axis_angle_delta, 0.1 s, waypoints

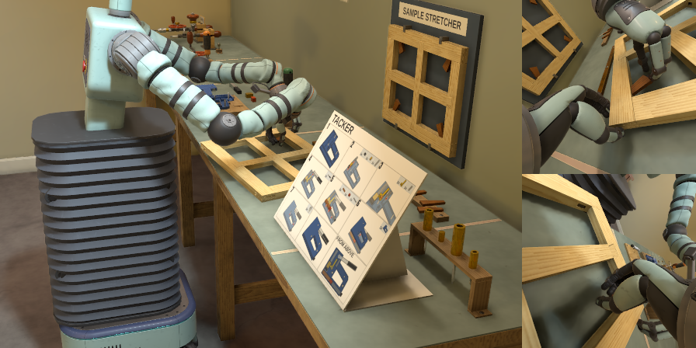R 493 -178 39, 14 10 -99, -57 82 0, 12, tips 13 27 104, 18 52 105, 3 52 105. L 555 -82 42, -14 -10 -98, -62 79 1, 32, tips 13 -18 104, 17 -65 105, 3 -60 105. Base. Camera -104 -1967 693, 27 89 -37, 96 -29 0

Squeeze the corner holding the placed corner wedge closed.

right position: 0.0 0.0 -1.0; rotation: 0.46 -0.68 -0.57 0.3; gripper: 1.2; thumb: 0.0 0.0 0.0; index: 0.0 -0.1 0.0; middle: 0.1 0.0 0.0
left position: -0.1 0.0 -1.2; rotation: 0.15 -0.28 -0.95 0.6; gripper: 3.2; thumb: 0.1 -0.1 0.0; index: 0.0 -0.1 0.0; middle: 0.0 0.1 0.0
base: 0.0 0.0 0.0
